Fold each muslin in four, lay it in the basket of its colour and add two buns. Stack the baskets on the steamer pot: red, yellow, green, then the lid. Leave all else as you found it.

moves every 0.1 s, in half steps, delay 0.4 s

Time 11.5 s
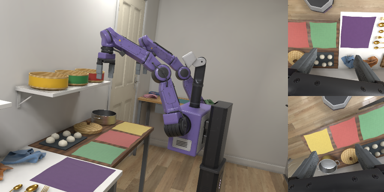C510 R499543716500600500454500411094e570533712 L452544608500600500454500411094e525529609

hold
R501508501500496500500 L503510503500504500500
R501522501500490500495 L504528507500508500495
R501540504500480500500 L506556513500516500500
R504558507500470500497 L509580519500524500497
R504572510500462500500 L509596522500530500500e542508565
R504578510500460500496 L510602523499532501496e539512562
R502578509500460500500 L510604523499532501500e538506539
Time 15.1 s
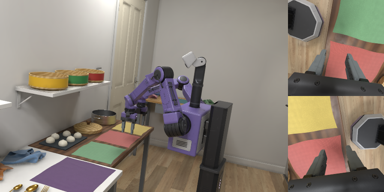C510 R505637726500600500595500469050e578556757 L488637674500600500404500529050e528531620

hold
hold
hold
Re498496504 Le497492503
Re495492507 Le494486508
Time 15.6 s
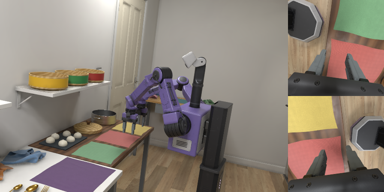C510 R505638726500600500595500470050e578556757 L489638675500600500405500530050e528532621

R500502500e493486507 L500502500e492480512
Re491482505 Le491480514
Re490478504 Le489478515
Re490476504 Le488474516
Re487474504 Le486472521
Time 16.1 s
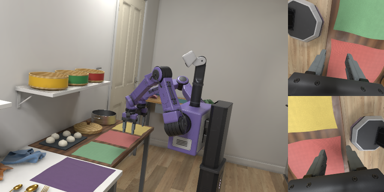C510 R505638725500600500595500470050e577556758 L489638675500600500405500530050e527531621

Re487472504 Le485470522
Re484470503 Le483470523
Re484468503 Le483470523
Re483470502 Le483472523
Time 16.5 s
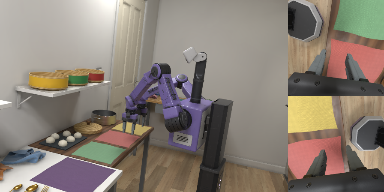C510 R505638726500600500595500470050e576552758 L489638675500600499405500530050e525527624

Re484470501 Le483474523
Re486472502 Le485474522
Re484472501 Le485476522
Re484474501 Le485476522
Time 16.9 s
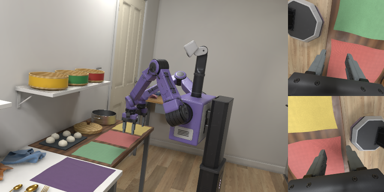C510 R505638726500600500595500470050e573547759 L489638675500600499405500530050e522522628

Re484474501 Le485478522
Re484474501 Le485478522
Re484474501 Le485478522
R500498500e484474501 Le485478522
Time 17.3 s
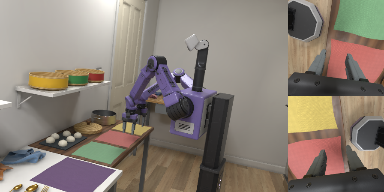C510 R505638726500600500595500470050e570542759 L489638675500600500405500530050e519518632

Re486478499 L500498500e488482519
Re489482499 Le491486516
Re492486500 Le494490511
hold
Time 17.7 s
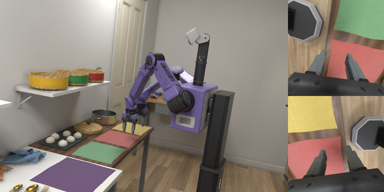C510 R505638726500600500595500470050e567538759 L489638675500600499405500530050e516514636

Re497490500 Le497494505
R500498500 L500498500
hold
hold
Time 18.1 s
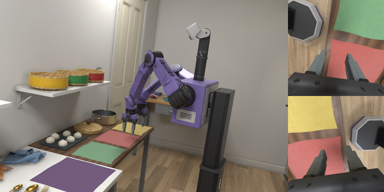C510 R505638726500600500595500470050e565534759 L489638675500600499405500530050e514511639

hold
hold
hold
R501498499
hold
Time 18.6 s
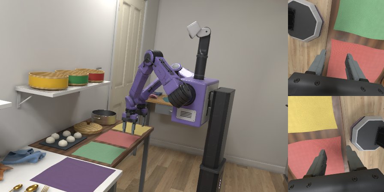C510 R505638726500600500595500470050e564533758 L489638675500600500405500530050e514511640

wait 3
Le480502483
Le459504467
Le442508453
Le436514447
L500500500e435520443
Le433530437
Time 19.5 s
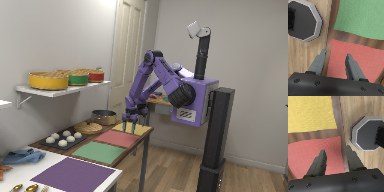C510 R505638726500600500595500470050e564533758 L489638675500600499405500530050e513511639

Le431540435
L500500500e429550430
Le429562424
Le432576421
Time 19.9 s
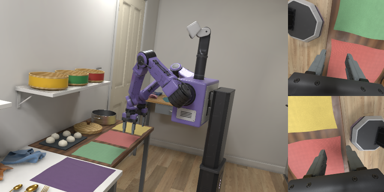C510 R505638725500600500595500470050e564533759 L489638674500600499405500530050e503513630

Le439588420
Le447598424
Le457610428
Le469612439
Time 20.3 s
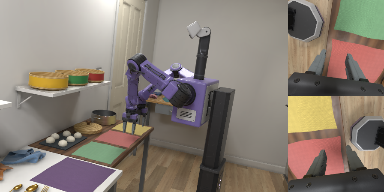C510 R505638726500600500595500470050e564533759 L489638675500600499405500530050e491521618

L499502499e483588457
Le493548477
hold
hold
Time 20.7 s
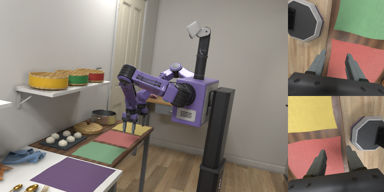C510 R505638725500600500595500470050e564533759 L489638675500600500405500530050e481537605

hold
hold
hold
R501500499 L501498499 B501500500
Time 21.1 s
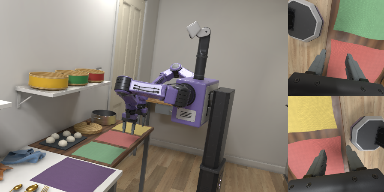C510 R505638725500600500595500470050e564533759 L489638675500600500405500530050e479549599

R506500497 L504498496 B502500500
R507500496 L507500496 B503500500
R509500495 L509502495 B505500500
R510500493 L512500495 B506500500
R513500494 L515500492 B507500500
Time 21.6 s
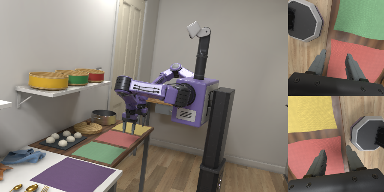C510 R505638725500600500595500470050e564533759 L489638675500600500405500530050e478548599

R517500492 L516500491 B508500500
R519500491 L520500490 B510500500
R522500488 L522500488 B511500500
R522500488 L523500490e499504493 B512500500
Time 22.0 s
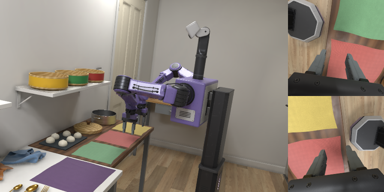C510 R505638725500600500595500470050e563533759 L489638675500600500405500530050e477548599

R526500487 L525500489e499504493 B512500500
R528500486 L528500486 B513500500
R531500483e510496505 L531500483 B514500500
R532500485 L531500483 B516500500
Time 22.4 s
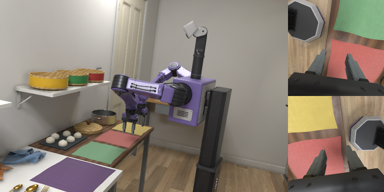C510 R505638726500600500595500470050e560531761 L489638675500600500405500530050e474547600

R532500485 L531500483 B516500500
R532500485 L532500485 B517500500
R535500482 L535500482 B517500500
R536500481 L536500481 B517500500
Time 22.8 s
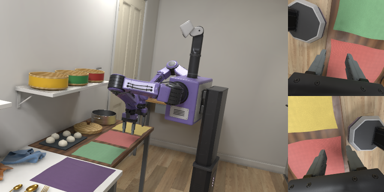C510 R505638726500600500595500470050e557530764 L489638675500600500405500530050e469547601

R536500481 L536500481 B517500500
R536500481 L536500481 B518500499
R536500481e507494502 L538500482e500500497 B519500499
R536500481e507496502 L536500481e500502497 B518500500
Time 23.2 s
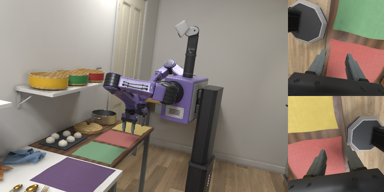C510 R504638726500600500595500470050e552528768 L488638675500600500405500530050e463546604

R536500481 L536500481e501504501 B518500500
R536498481 L538500479 B518500500
R538500479 L538498479 B518500500
R535500482 L535500482 B517500500
